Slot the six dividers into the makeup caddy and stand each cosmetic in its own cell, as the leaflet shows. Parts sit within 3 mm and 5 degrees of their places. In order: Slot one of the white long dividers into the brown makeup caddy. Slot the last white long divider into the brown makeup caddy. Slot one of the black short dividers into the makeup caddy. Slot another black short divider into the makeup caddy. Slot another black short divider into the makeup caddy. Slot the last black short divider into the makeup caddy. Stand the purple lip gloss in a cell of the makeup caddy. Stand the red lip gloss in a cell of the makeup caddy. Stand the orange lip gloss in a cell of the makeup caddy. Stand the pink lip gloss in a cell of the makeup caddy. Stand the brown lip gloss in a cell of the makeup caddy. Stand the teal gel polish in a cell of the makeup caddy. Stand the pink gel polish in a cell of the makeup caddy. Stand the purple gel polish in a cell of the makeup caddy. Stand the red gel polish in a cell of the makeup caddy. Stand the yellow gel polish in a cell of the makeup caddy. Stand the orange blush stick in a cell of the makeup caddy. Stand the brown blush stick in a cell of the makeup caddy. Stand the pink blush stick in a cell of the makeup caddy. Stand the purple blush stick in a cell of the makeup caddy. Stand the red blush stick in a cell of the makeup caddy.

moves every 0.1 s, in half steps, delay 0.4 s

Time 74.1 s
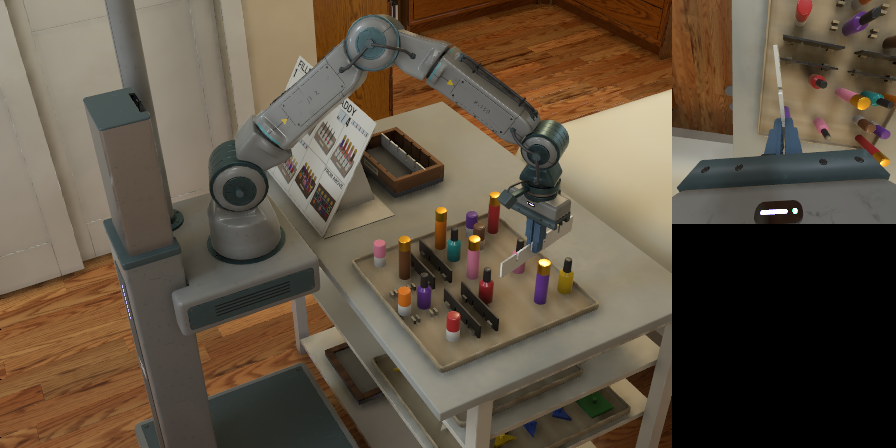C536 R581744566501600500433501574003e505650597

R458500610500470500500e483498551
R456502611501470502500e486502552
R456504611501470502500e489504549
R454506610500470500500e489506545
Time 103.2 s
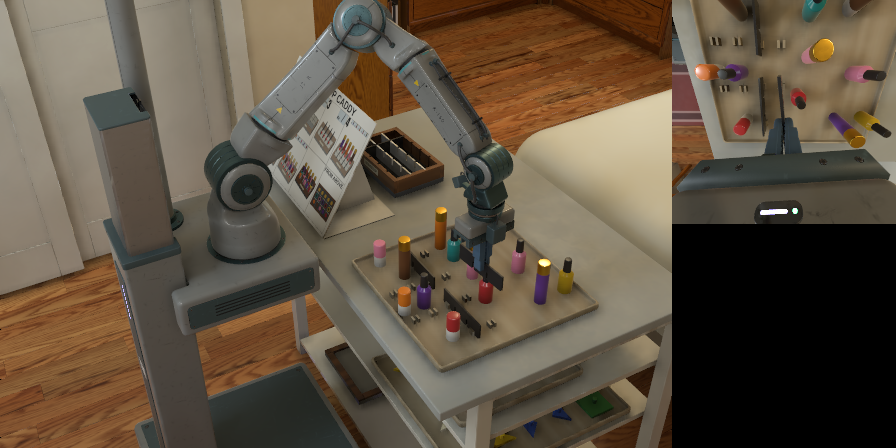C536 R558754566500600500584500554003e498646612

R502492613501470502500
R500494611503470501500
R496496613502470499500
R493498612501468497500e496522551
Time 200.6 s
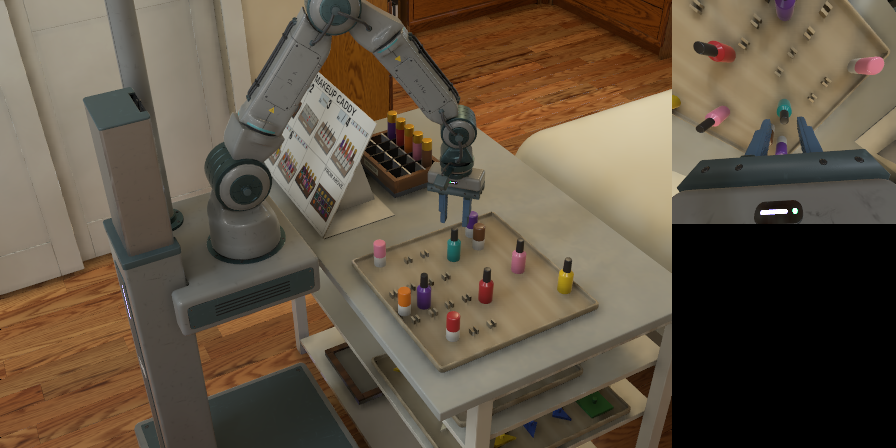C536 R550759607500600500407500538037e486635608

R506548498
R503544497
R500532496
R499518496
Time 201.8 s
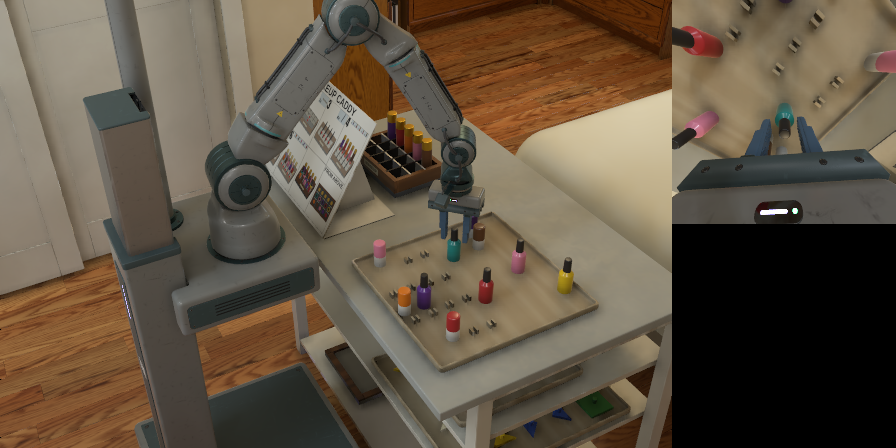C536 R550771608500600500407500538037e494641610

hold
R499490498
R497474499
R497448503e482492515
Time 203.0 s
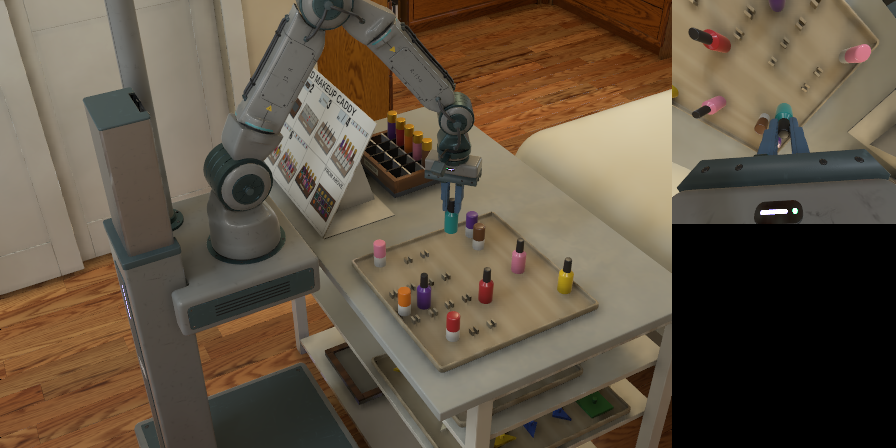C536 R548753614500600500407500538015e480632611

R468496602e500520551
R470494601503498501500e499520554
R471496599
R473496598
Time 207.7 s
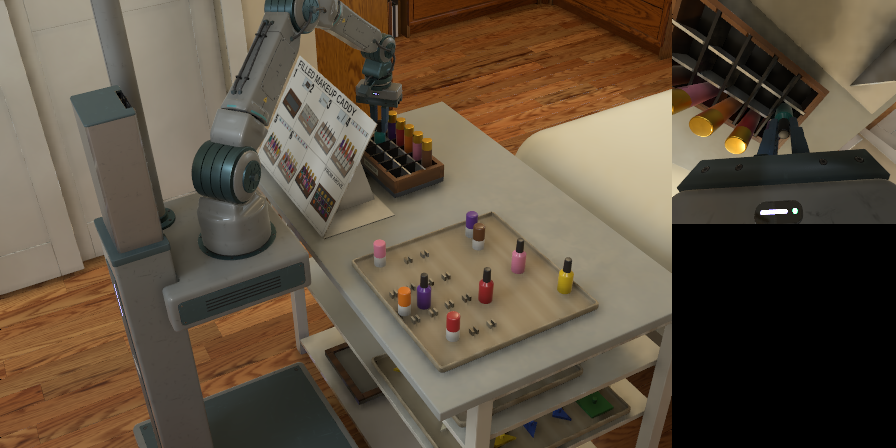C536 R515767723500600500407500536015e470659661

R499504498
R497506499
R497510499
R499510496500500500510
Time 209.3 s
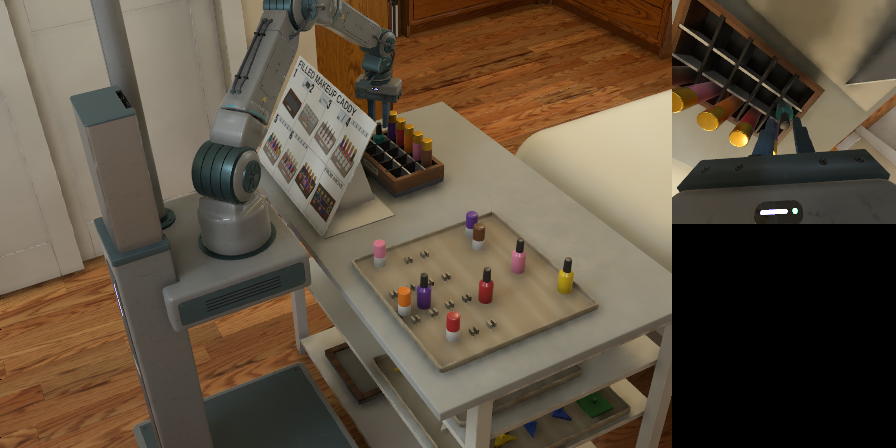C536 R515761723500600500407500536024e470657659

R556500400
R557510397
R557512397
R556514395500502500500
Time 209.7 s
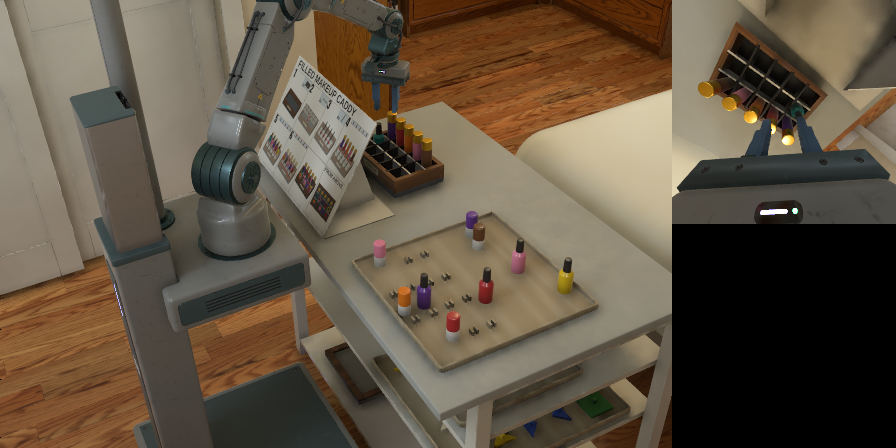C536 R520747712500600500407500536036e468648651

R557514397
R557514397
R557514397e517502489
R557512397
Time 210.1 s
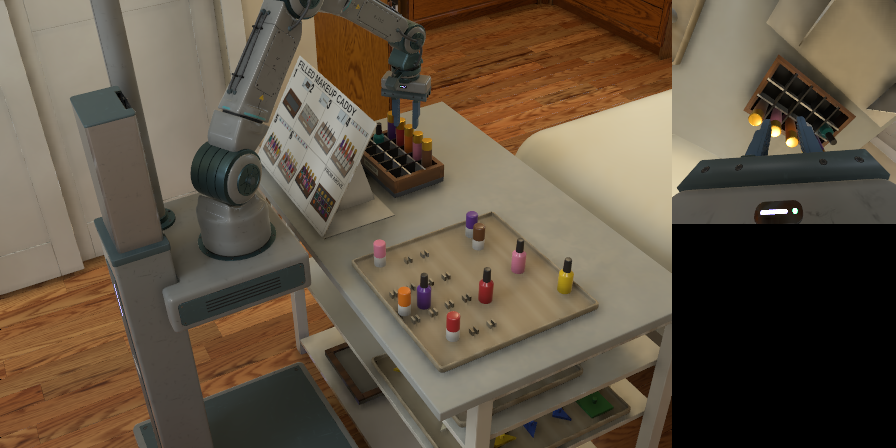C536 R532748692500600500407500536036e474643642

R555512398
R557514397
R557514397
R557514397
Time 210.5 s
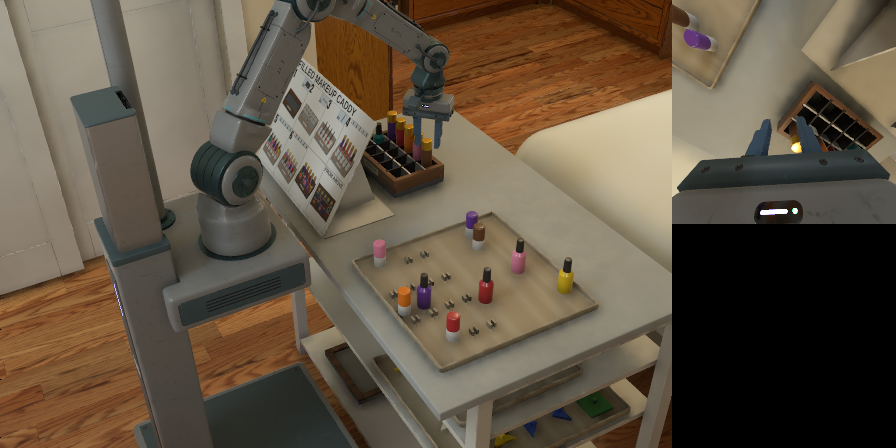C536 R543750671500600500407500537036e480641634

R556514400
R558514399
R558512399
R557514397e523512487
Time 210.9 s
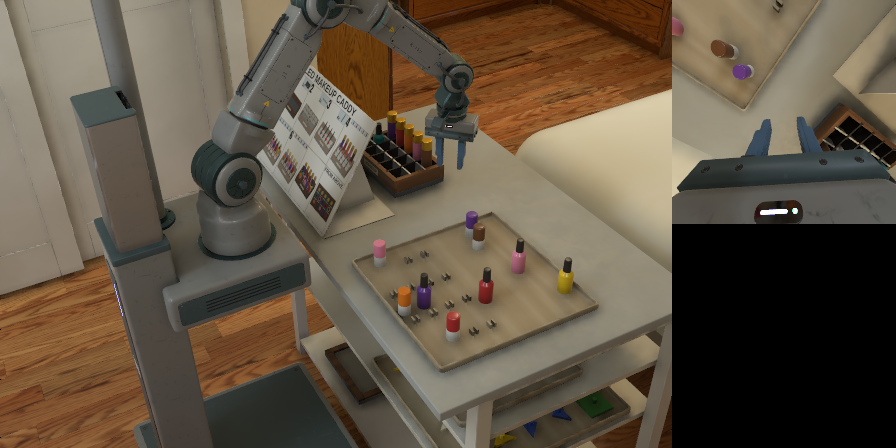C536 R554753650500600500407500537036e487642626

R557514397500502500500e523514487
R556514400
R555512398
R552510401
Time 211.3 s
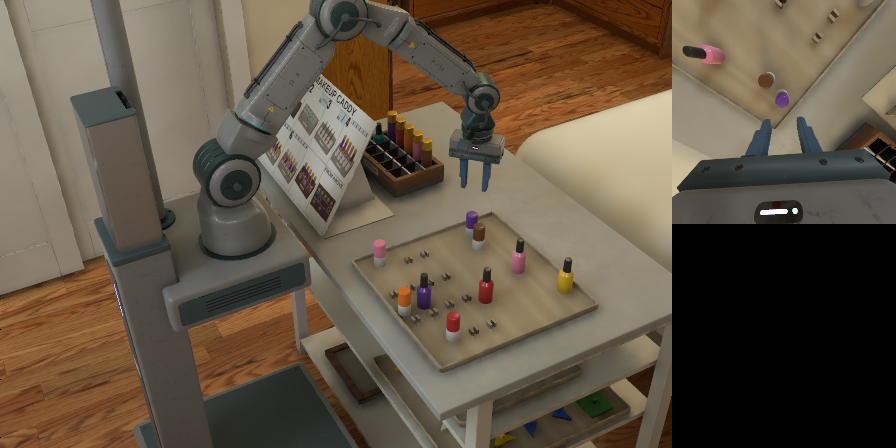C536 R565755630500600500407500537036e496645617

R546510412
R535506429
R516500453
R500492477
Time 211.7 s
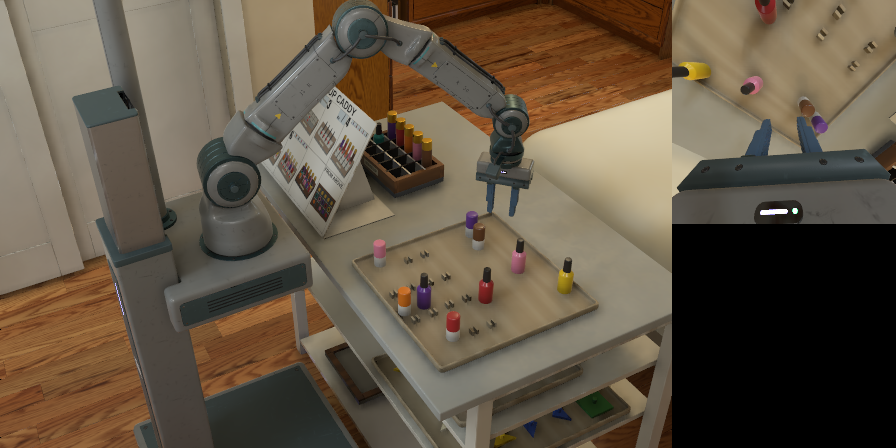C536 R577758609499600500407499537036e504650609

R486488497499500496500
hold
hold
hold
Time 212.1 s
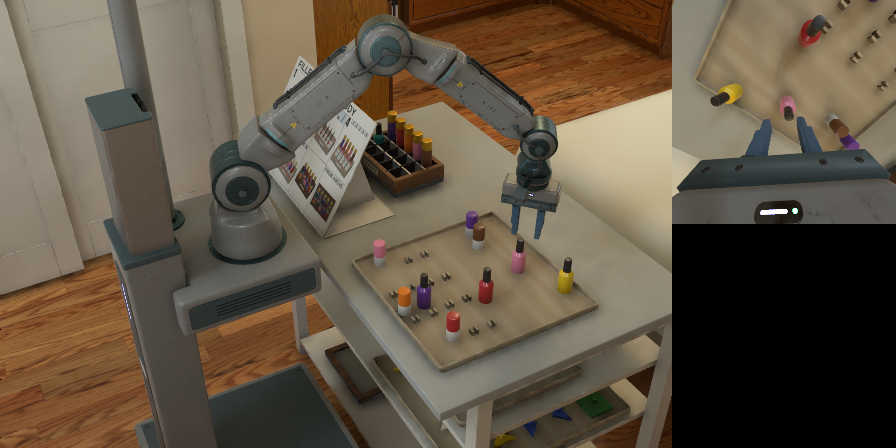C536 R585760594498600501407498538036e508653603

hold
hold
hold
R490496502
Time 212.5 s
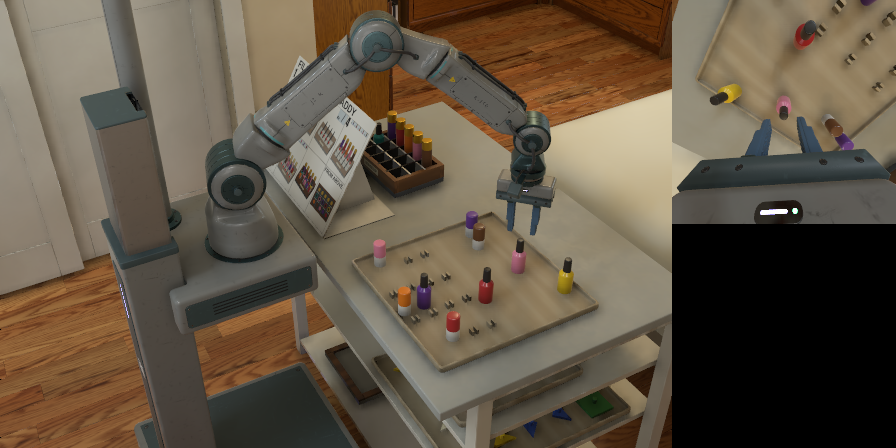C536 R584759595500600500407500537036e507652602

hold
R498502494
hold
hold
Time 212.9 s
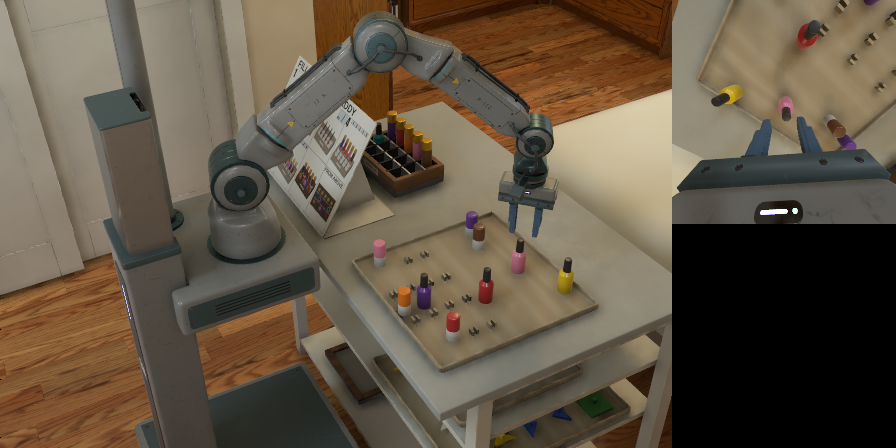C536 R584759595500600500407500538036e507652603

R497508499
R497518497
R495532498
R495542498
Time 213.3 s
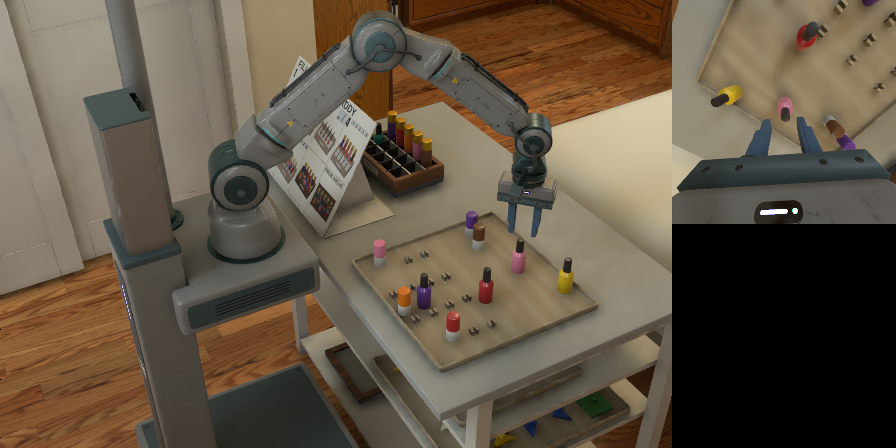C536 R584759595500600500407500538036e506651602

R497548497
R497544497
R497530499
R497518499
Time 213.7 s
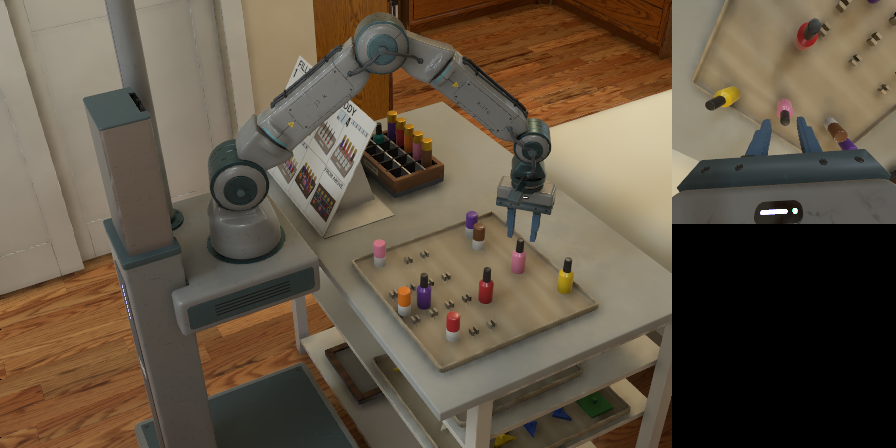C536 R583763595500600500407500538036e507652602

R497508499
hold
hold
R497500499499500498464
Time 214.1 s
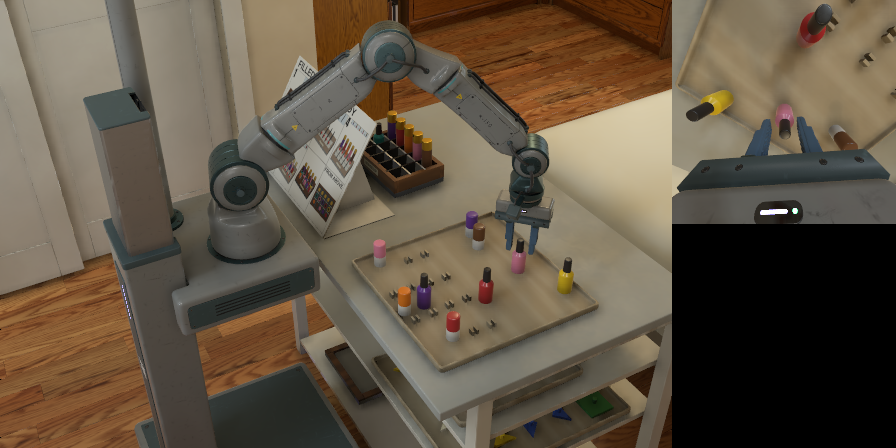C536 R583771594500600500407500538036e511656602

hold
R497500499500500500500
hold
hold
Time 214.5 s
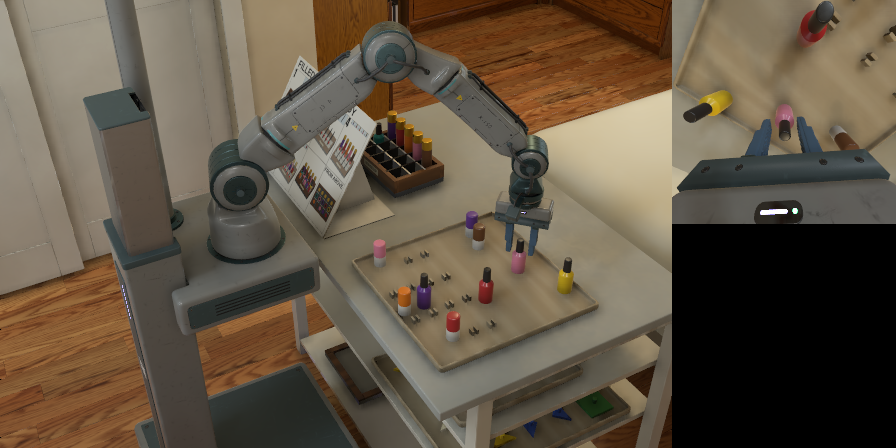C536 R583771595500600500407500538036e511657602

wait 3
R497500499
hold
hold
R497488499
R496472500
R491444504
R483424513e482482520
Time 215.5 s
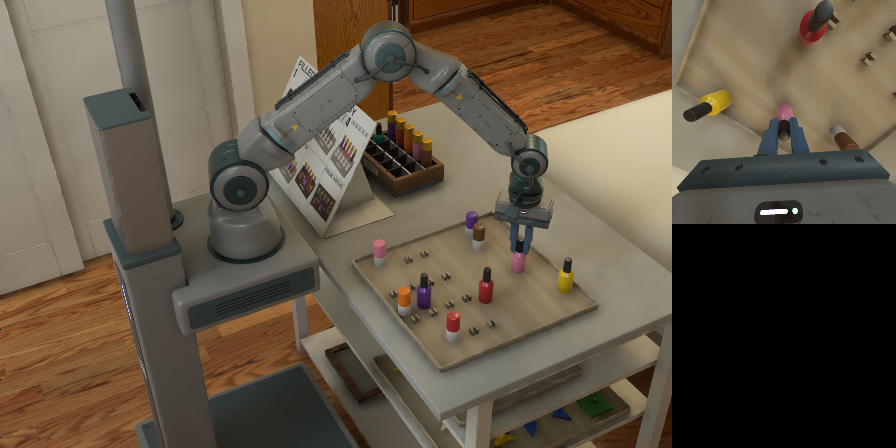C536 R583771595500600500407500538015e511657603

R469420535e469474531
R452428559e461470538
R440444574500502500500
R434454581
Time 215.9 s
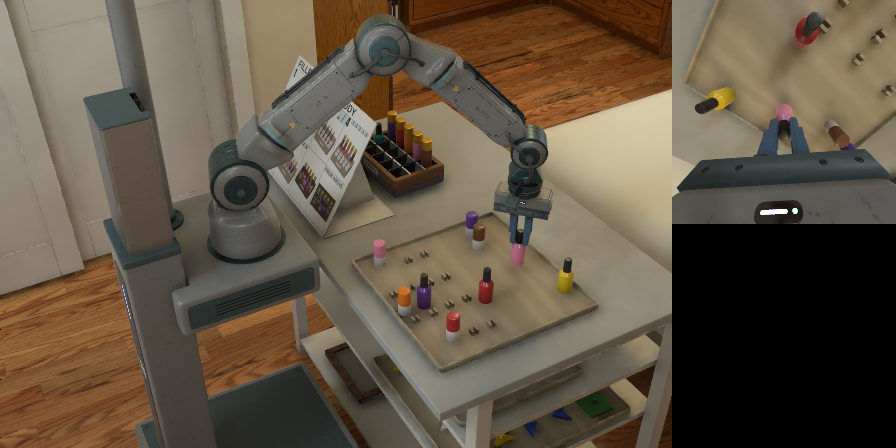C536 R582763595500600500407500538015e508653603

R431464584
R432466586
R435468587501502502500
R436470591
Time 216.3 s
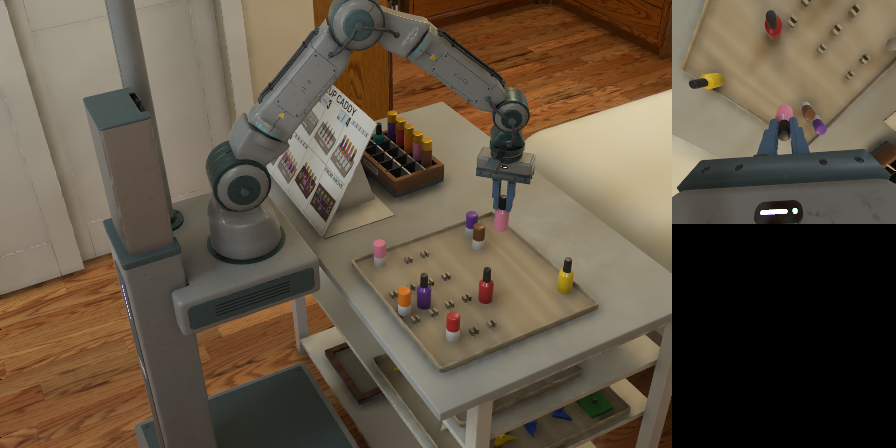C536 R573750608501600500408501538015e496643608

R439474592
R439478592
R439482594
R441484597500502500500e486510548
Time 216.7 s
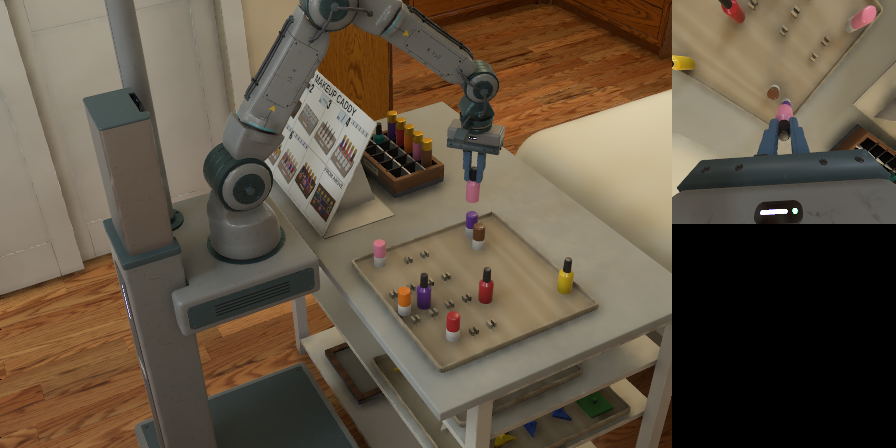C536 R560743626500600500408500539015e484635613

R444486596e489514551
R447490597
R451494596
R455500596
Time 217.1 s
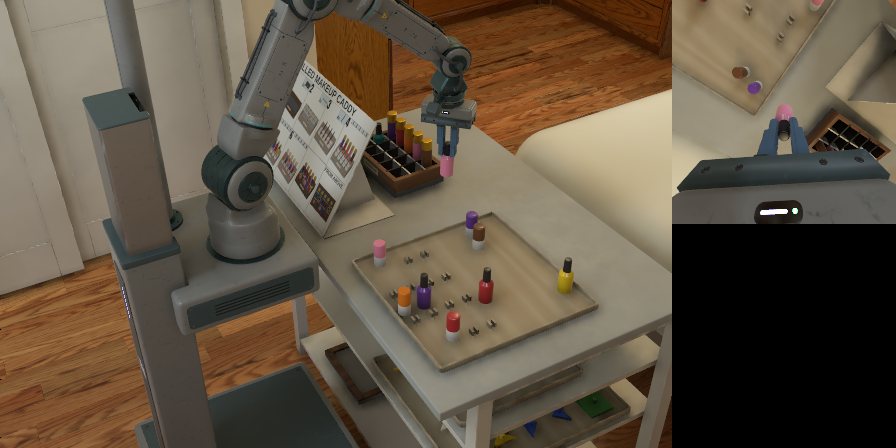C536 R548738646500600500408500539015e475632618

R463502595501502502500
R468506591
R474510589
R468512596
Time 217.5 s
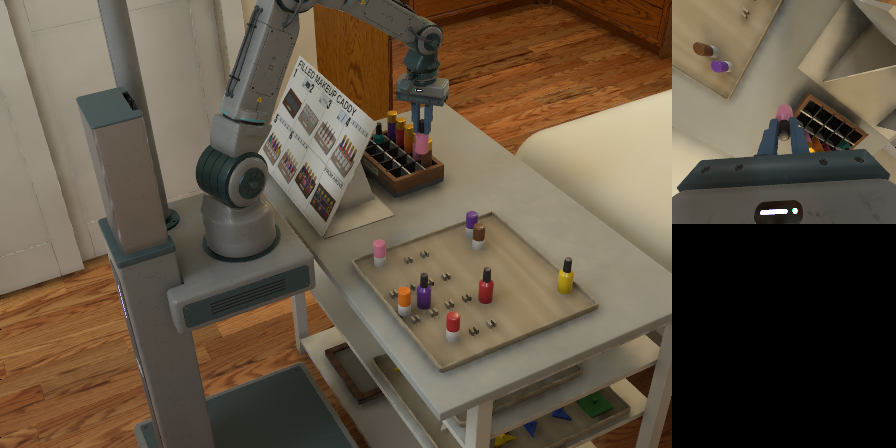C536 R536736668501600499408501540015e470632625

R459512606502502499500
R456512604
R462512591e484546577
R474512572e486546570
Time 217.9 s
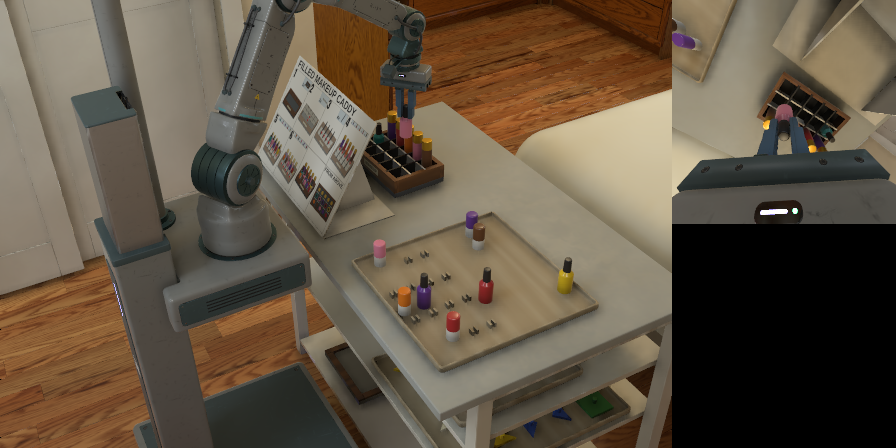C536 R529737688500600499409500541015e470636633

R487510545e489540556
R491506527e490532542
R495502510
hold
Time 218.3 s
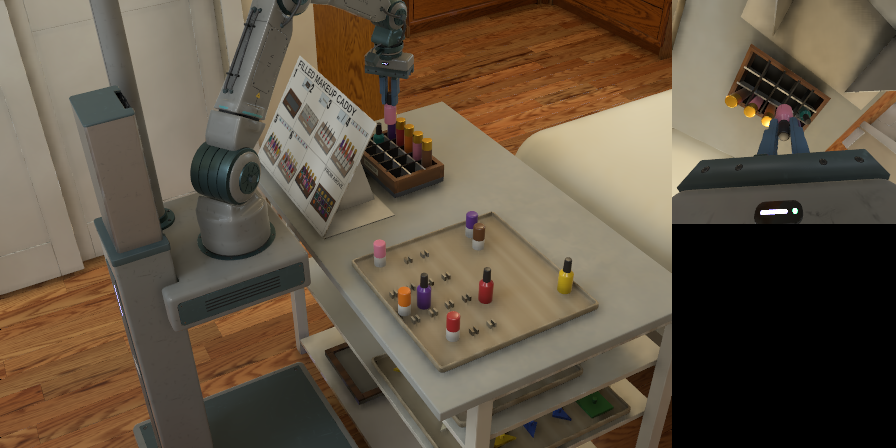C536 R521739709501600499409501542015e468642644

R500500496501500502500
hold
hold
R501502497
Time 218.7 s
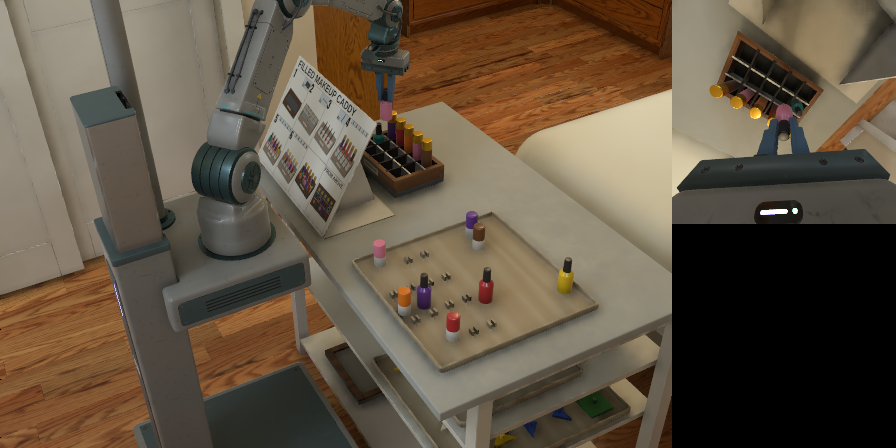C536 R519740714501600500409501542015e468645648

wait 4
R505502496
hold
hold
hold
R500512496
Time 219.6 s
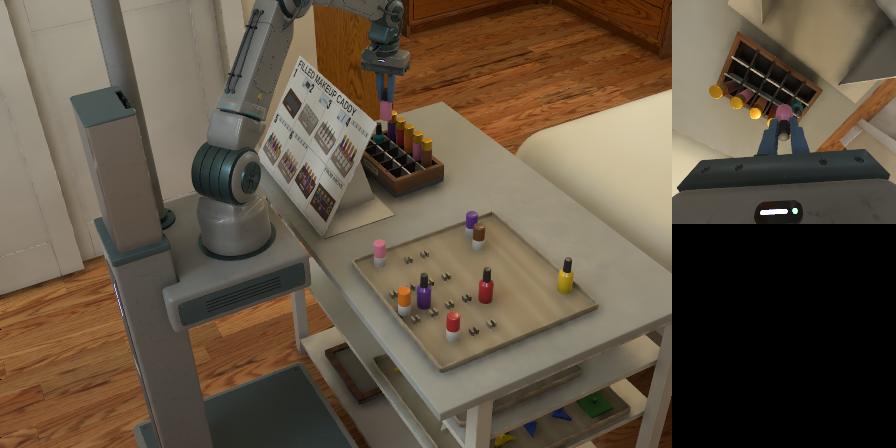C536 R519740714500600500409500542015e468645648

R502526495
R502548495
R504566494
R502580495
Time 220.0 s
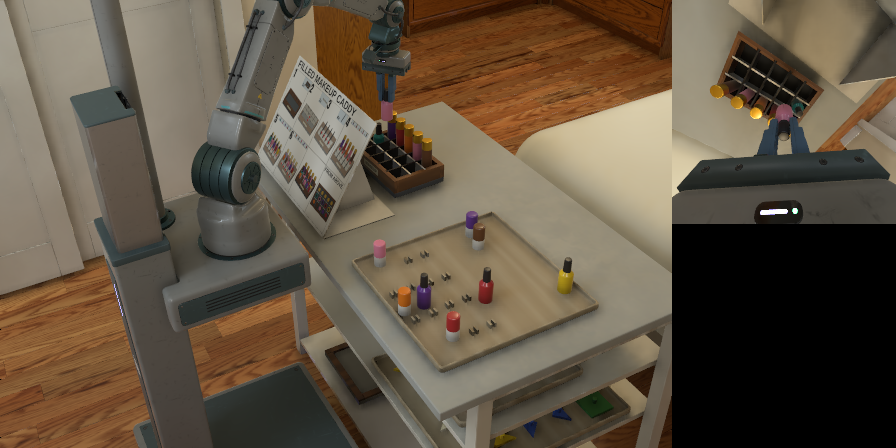C536 R519740714500600500409500542015e468645648

R502584495
R500580496
R500568496
R500546496
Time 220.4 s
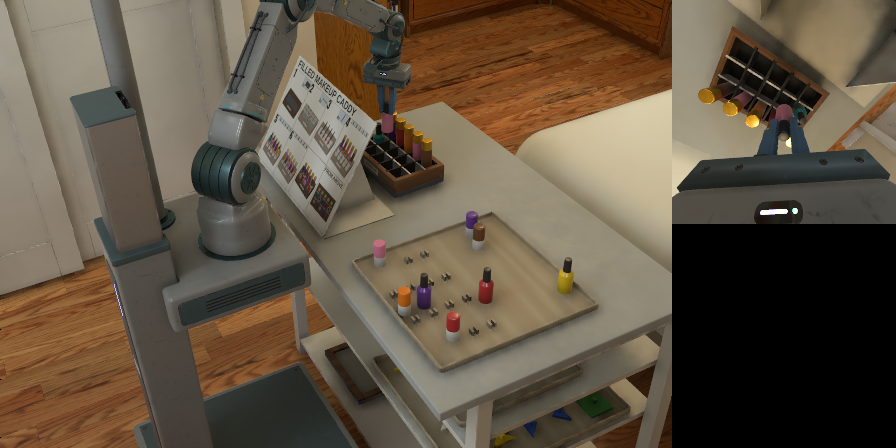C536 R520750714500600500409500542015e470648650

R501528497
R501512497
hold
hold
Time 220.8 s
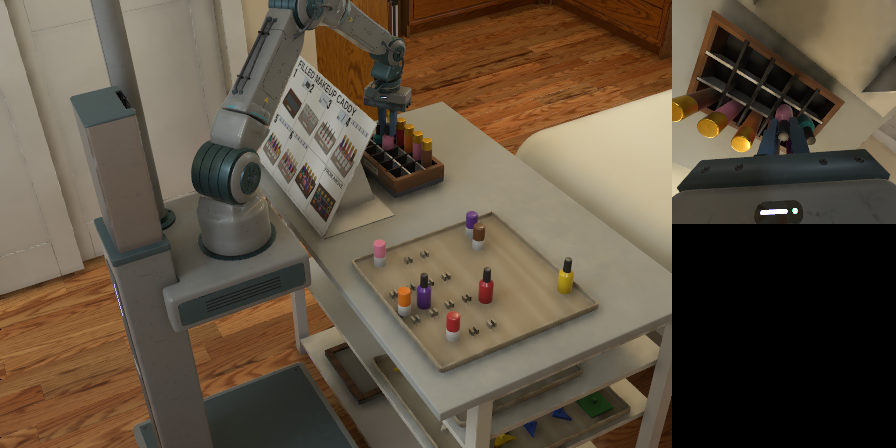C536 R520765713500600500409500542015e474654655

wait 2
R499502496
R497506497
R497508499
R499510498500500500510
R501506497500500500509
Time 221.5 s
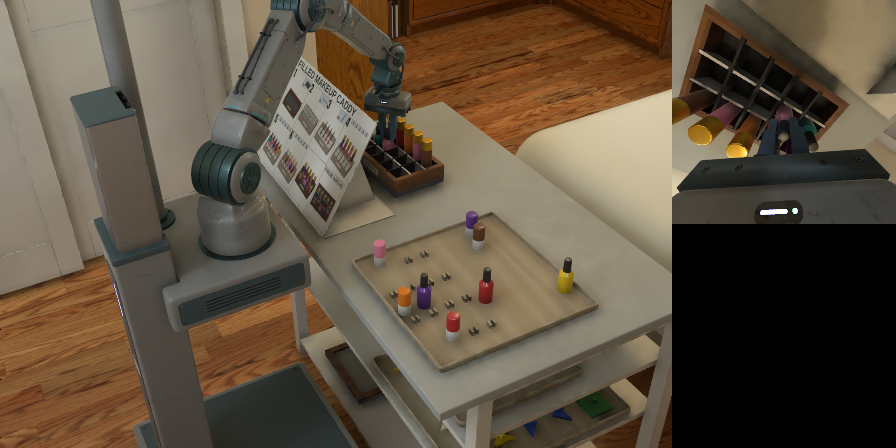C536 R520768713500600500409500542015e474656656

R500502496
R501488497
R501472497
R502442495
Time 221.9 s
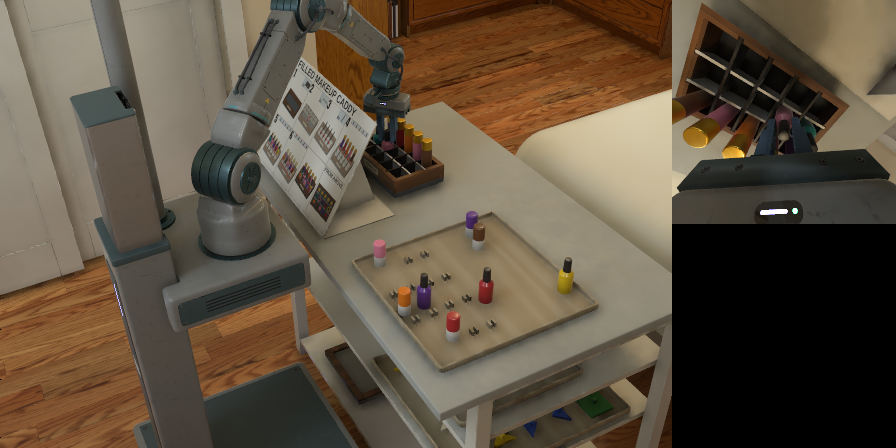C536 R519769714500600500409500542025e474656656

R504420488
R515410466
R527420441500502500512
R538442415e487470473
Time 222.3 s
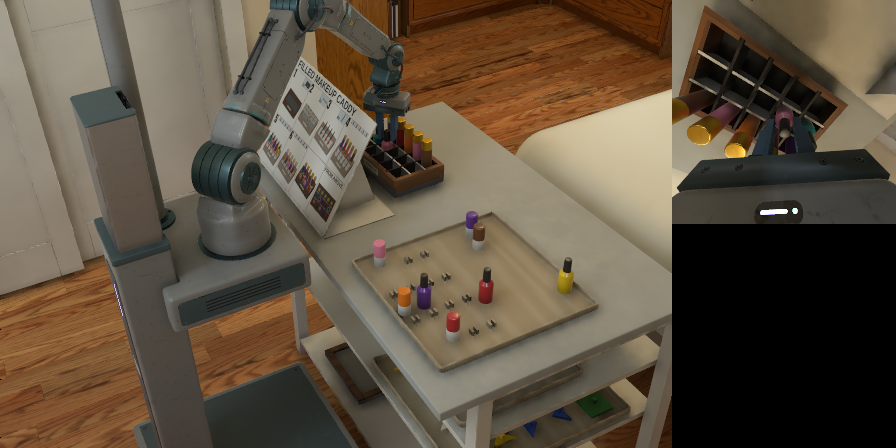C536 R519766714500600500409500542024e474655655

R545466399
R547482392
R547486388
R543488387
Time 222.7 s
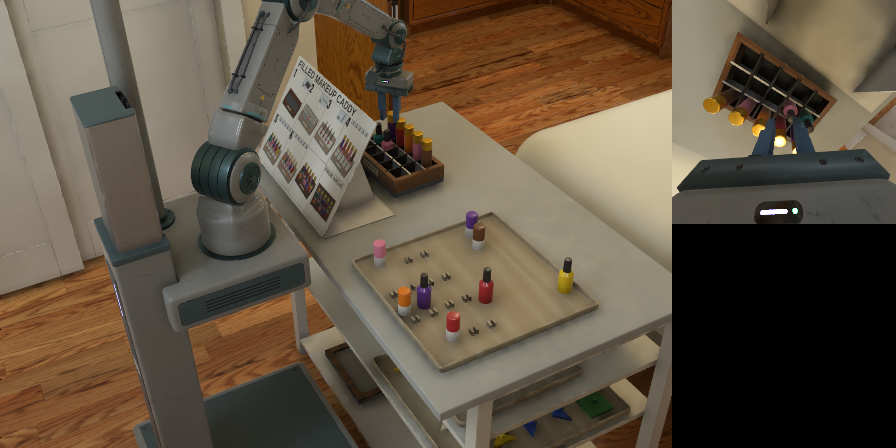C536 R522750708500600500409500542033e471646647

R538492387
R535496384
R533498383
R528500382
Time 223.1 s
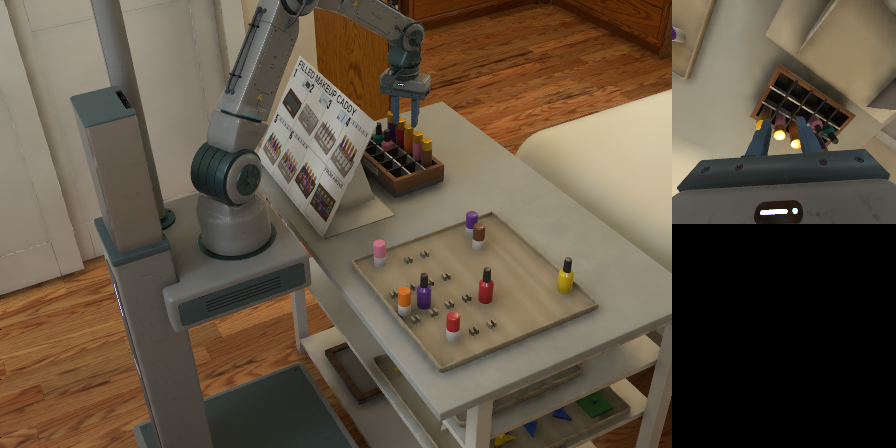C536 R531744687500600500410500543036e473639636

R522504383
R517508382
R515510381e490486478
R510512381e488488479
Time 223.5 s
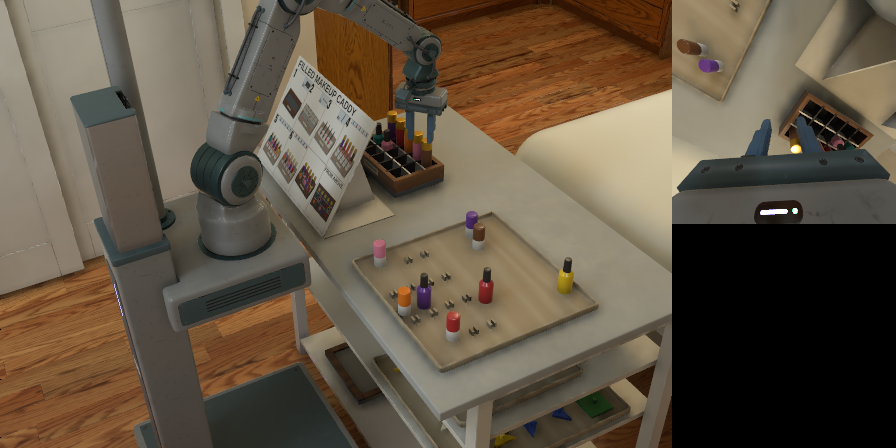C536 R537742664500600500410500543036e475634625

R504516381
R499520380
R498522381
R494526383
